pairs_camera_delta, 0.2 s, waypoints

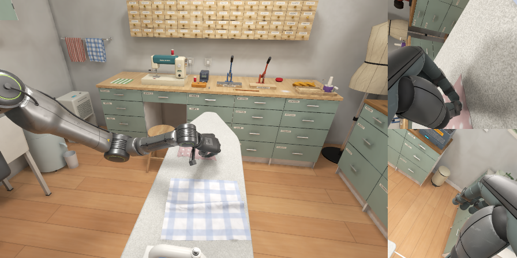R 53 -187 136, -1 88 48, 99 8 -11, 114, tips 18 -13 147, 25 124 148, 5 125 149, -15 125 145, -33 123 122. L 62 126 950, -12 44 89, -98 9 -17, 0, tips 19 -50 145, 20 -64 147, 8 -53 74, -12 -51 67, -26 -49 61. Camera 1469, 1 -88 -48

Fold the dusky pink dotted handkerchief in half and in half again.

R: position x=+0 y=+0 z=+0 rotation rx=+0.1 ry=+0.0 rz=-0.1 | L: position x=+13 y=-22 z=+0 grip=+1 thumb thumb_x=-1 thumb_y=+3 thumb_z=+2 index index_x=+0 index_y=-1 index_z=+3 middle middle_x=-1 middle_y=+1 middle_z=+14 ring ring_x=+0 ring_y=+3 ring_z=+12 little little_x=+1 little_y=+3 little_z=+10
